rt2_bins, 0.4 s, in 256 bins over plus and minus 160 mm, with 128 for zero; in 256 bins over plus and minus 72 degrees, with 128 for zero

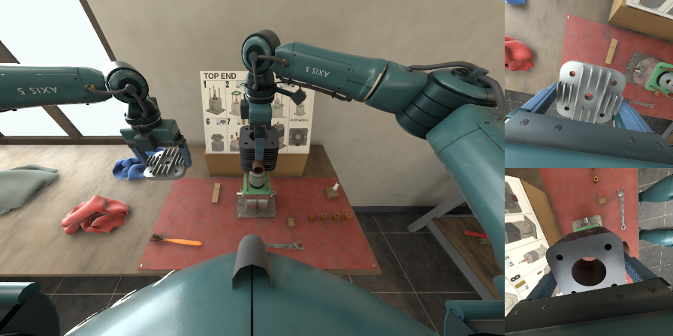R 487 -18 308, 0 0 -100, -100 0 0, 104. L 446 233 269, 1 -1 -100, 0 -100 1, 104. Base. Head 0 46. Camera 112 0 592, 69 0 -72, 0 -100 0

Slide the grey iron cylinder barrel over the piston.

0 128 128 128 128 128 128 43 128 128 128 128 128 128 42 128 128 128 128 128
